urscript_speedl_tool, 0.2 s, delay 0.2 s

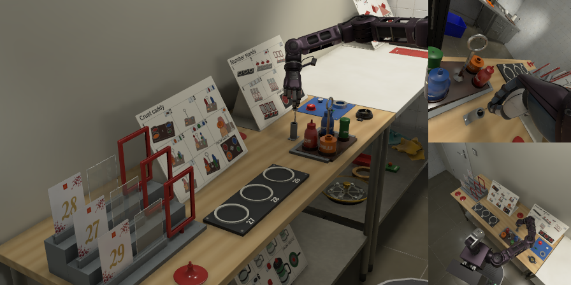R 281 785 1978, -1 100 0, -10 0 -100, 4, tips 13 30 105, 20 44 105, 6 49 106, -8 34 51, -17 33 47. Base. Camera 926, -1 43 90, 100 2 0

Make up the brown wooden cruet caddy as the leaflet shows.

speedl(in_tool([0.103, 0.155, -0.099, 0.00, -0.02, -0.77]), a=5)
rq_move(255)
set_thumb([0.000, 0.006, 0.000])
set_index([0.000, 0.000, 0.000])
set_middle([-0.001, -0.006, -0.002])
set_ring([0.001, 0.006, -0.006])
set_little([0.000, 0.000, 0.000])
set_base([0.000, 0.000, 0.00])
